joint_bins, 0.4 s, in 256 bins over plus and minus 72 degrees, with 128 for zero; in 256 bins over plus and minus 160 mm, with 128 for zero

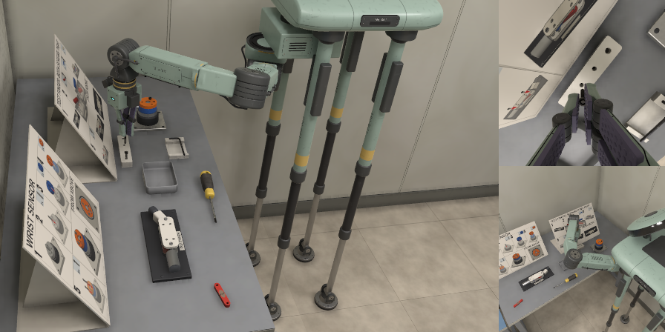R joints -70 109 85 111 70 88 14, 667 94 99, 0 0 -100, -82 -58 0, 6. Torso joints 587. Base. Camera 815 1570 1075, -28 -76 -59, -96 27 11

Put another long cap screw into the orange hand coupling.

132 130 116 129 121 137 46 0 129 128 128 128
